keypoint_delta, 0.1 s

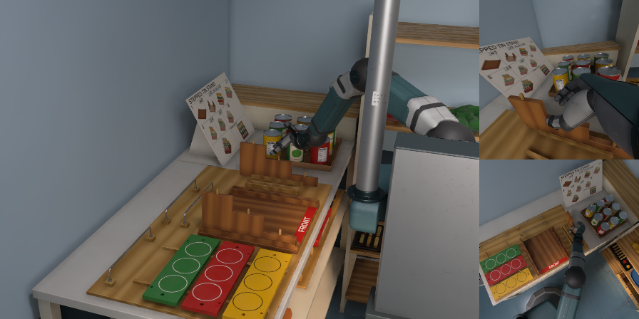R 138 834 1952, -73 64 26, 33 0 94, 35, tips 15 22 124, 21 72 125, 4 72 126. Base. Camera 969, 0 41 91, 100 -1 0

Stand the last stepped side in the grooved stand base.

R494535503498498495501499504t500500500m500501500 B500500500
